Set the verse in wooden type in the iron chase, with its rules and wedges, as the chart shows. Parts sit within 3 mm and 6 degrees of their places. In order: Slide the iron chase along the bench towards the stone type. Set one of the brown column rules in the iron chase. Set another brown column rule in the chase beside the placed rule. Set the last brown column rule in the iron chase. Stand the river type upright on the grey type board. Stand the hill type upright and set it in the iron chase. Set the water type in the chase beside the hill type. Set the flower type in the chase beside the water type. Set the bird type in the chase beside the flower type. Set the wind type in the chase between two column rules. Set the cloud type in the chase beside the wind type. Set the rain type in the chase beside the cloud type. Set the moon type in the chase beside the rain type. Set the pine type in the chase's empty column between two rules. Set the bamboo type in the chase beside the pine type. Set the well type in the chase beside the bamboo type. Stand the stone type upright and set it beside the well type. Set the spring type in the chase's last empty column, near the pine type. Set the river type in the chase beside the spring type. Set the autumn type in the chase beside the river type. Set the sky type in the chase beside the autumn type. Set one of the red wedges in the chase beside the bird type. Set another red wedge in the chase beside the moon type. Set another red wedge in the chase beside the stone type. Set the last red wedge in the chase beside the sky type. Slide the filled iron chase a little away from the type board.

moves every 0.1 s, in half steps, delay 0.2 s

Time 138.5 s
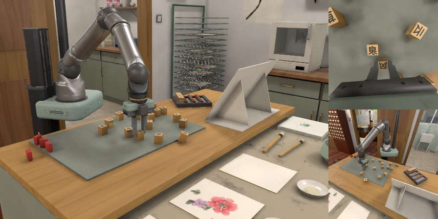C518 R481612513500600500585500553027e444506581

R500440502
R503430506500498500500
R508442523500488502500e489474529
R514468543500476502500e495476536
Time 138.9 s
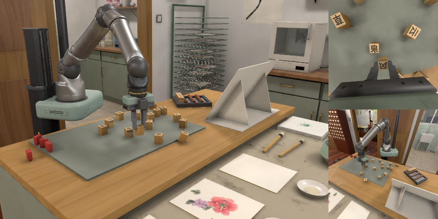C518 R481605513500600500585500553027e442503583

R526488570498462502500e492474543
R532496591498450502500
R537500604498444502500
R539500608498442502500
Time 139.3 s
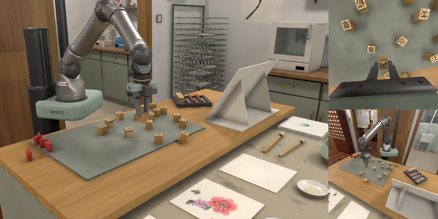C518 R484596523499600499574501567027e440497591

R539500610498442502500
R539500608498442502500
R539500606498442502500
R539500608498442502500
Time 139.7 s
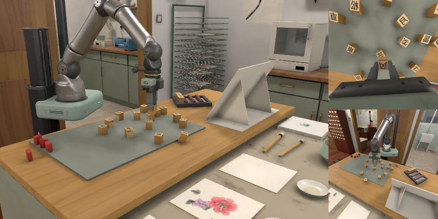C518 R493596547499600497538503593027e437491602

R539500608498442500500
R539500608498442500500
R539500608498442500500
R541500608498442498500
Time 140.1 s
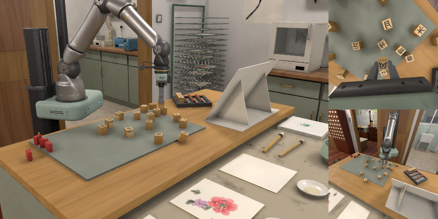C518 R503596570500600494493506600027e435489610

R541500608498442498500
R539500608498442498500
R539500608498442498500e511506533
R541500608498442498500
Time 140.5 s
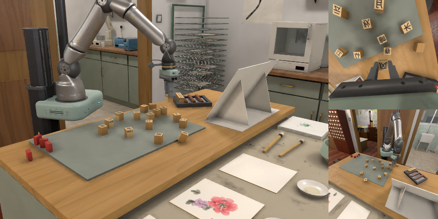C518 R512596594504600493450508586027e436488617

R541500610498442496500
R541500610498442496500
R541500610498442498500
R541500610500442498500
